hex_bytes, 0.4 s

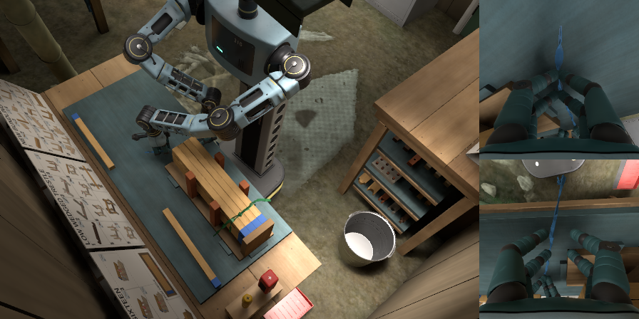R -82 1365 877, -17 98 -13, 60 0 -80, 30, tips 19 -22 131, 19 24 131, -19 21 131, -19 -21 131. L -235 1373 823, 13 99 2, -12 0 99, 0, tips 18 4 131, 19 -6 131, -19 -7 130, -19 4 131. Base. Camera 1414, 4 87 50, 100 -5 0

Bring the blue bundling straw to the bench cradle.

83579C7BE82C8AE942C328008008008007F0802800800800800800800800800800800800800FFF800800800800800800800800800800800800800800800
